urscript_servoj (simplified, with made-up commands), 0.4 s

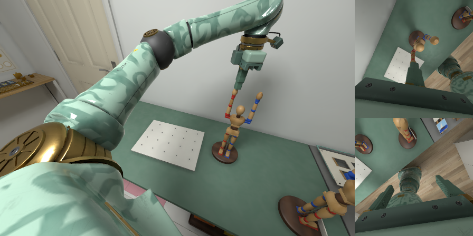R joints 129 42 -90 115 -102 122 -147, 376 -162 403, 0 1 -100, 0 -100 -1, 110. L joints 116 30 -88 66 150 -134 43, 572 229 386, 0 0 -100, -70 -72 0, 0. Torso joints 322. Base. Head 48 40. Camera 126 62 588, 51 57 -64, 74 -67 0
right: servoj([2.2471, 0.7343, -1.5674, 2.0044, -1.7805, 2.1364, -2.5664])
right: rq_move(0)
left: servoj([2.0159, 0.5306, -1.5404, 1.1536, 2.6174, -2.3450, 0.7509])
left: rq_move(255)
set_torso([0.322])
set_base([0.000, 0.000, 0.0000])
set_head([0.8377, 0.6996])

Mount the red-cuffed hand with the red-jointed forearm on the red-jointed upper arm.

right: servoj([2.2515, 0.7343, -1.5655, 2.0046, -1.7788, 2.1397, -2.5668])
left: servoj([2.0387, 0.5193, -1.5563, 1.1283, 2.6547, -2.3677, 0.7562])
set_base([0.000, 0.000, 0.0001])
